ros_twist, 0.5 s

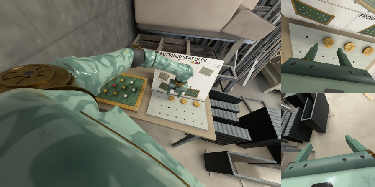R 77 -501 655, 64 -37 -68, -65 -74 -20, 110. L 529 138 928, -1 0 -100, 45 -89 -1, 62. Base. Head 43 54. Camera 87 48 1477, 43 40 -81, 68 -73 0

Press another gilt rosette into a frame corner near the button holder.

right_twist: {linear: {x: 0.000, y: 0.000, z: 0.000}, angular: {x: 0.00, y: 0.00, z: 0.00}}
right_gripper: {position: 0.110}
left_twist: {linear: {x: 0.004, y: -0.005, z: -0.022}, angular: {x: 0.00, y: 0.00, z: 0.00}}
left_gripper: {position: 0.062}
cmd_vel: {linear: {x: 0.000, y: 0.000}, angular: {z: 0.000}}
head: {pan: 0.00, tilt: 0.00}
